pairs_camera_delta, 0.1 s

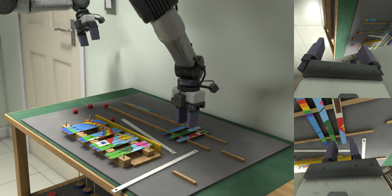R 125 72 1200, -1 96 29, 66 22 -71, 34. L -254 -256 1704, 24 97 -2, 58 -16 -80, 94. Base. Camera 492, 1 -96 -29

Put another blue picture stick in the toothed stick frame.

R: position x=+7 y=+7 z=+9 rotation rx=+0.0 ry=+0.5 rz=+0.2 grip=-9 | L: position x=+0 y=+0 z=+0 | base forward=+0 left=+0 turn_left=+0.0
